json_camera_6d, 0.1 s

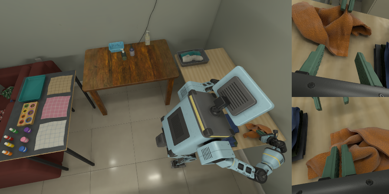R 989 303 1343, -9 -34 94, 99 -15 4, 7. L 967 188 1413, 14 99 9, -99 15 -5, 58. Base. Camera 2207, -4 -55 -83
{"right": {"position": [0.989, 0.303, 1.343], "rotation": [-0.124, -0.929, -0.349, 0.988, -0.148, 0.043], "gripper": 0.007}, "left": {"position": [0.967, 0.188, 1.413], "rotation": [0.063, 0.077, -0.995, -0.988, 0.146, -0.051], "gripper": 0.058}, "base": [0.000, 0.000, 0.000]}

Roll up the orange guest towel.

{"right": {"position": [0.989, 0.303, 1.343], "rotation": [-0.125, -0.929, -0.349, 0.988, -0.149, 0.042], "gripper": 0.004}, "left": {"position": [0.966, 0.200, 1.413], "rotation": [0.062, 0.077, -0.995, -0.988, 0.146, -0.050], "gripper": 0.058}, "base": [0.000, 0.000, 0.000]}
